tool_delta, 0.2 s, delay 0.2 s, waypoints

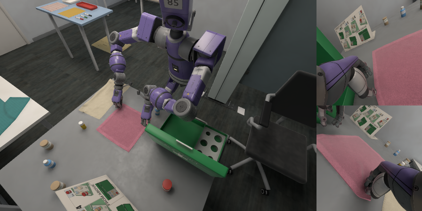R -284 891 686, 0 100 -1, -28 -1 -96, 0, tips 15 39 123, 24 52 125, 6 54 124, -10 41 61. L -76 842 519, 0 100 0, 21 0 98, 39, tips 15 -20 125, 23 -74 126, 6 -74 125, -10 -40 66. Base. Camera 1648, 1 79 61, 100 -1 0

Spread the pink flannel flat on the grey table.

R496484500501500500500t500499500i500500500m500500500r500500500 L500500500499500500501t500501500i500500500m500499501r500500500 B500500500
